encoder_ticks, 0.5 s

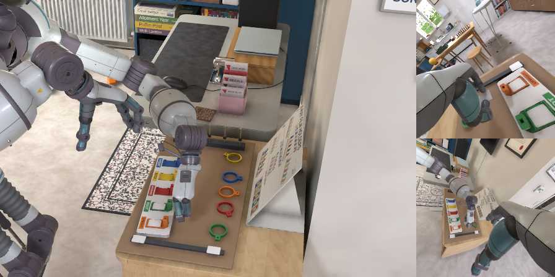R joints 82 91 -29 130 111 -74 -1, 477 -341 524, 0 0 -100, 72 70 0, 119, tips 21 -14 152, 30 130 154, 6 130 155. L joints 80 27 -76 95 -104 56 147, 643 -101 68, 6 0 -100, 3 100 0, 12, tips 24 -35 133, 26 -79 135, 9 -55 81. Torso joints 468. Camera 739 -1412 1230, -2 84 -55, 100 4 3
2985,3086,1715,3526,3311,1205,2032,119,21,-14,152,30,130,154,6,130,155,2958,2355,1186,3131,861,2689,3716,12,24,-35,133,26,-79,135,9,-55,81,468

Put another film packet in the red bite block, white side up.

2985,3084,1716,3526,3309,1202,2033,119,21,-14,152,30,130,154,6,130,155,2920,2536,1182,3308,821,2667,3732,0,24,-37,132,27,-75,134,9,-55,81,468
